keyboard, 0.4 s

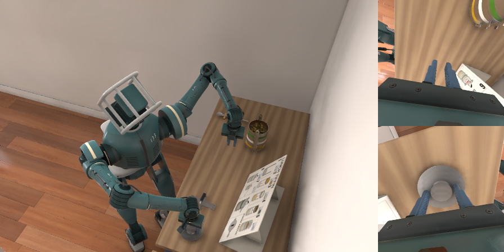R -4 1503 722, 0 100 0, -94 0 35, 57. L 206 1357 1116, 0 100 1, 96 0 -26, 20. Base. Camera 1527, -1 74 67, 100 1 0

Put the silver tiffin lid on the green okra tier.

R> x20
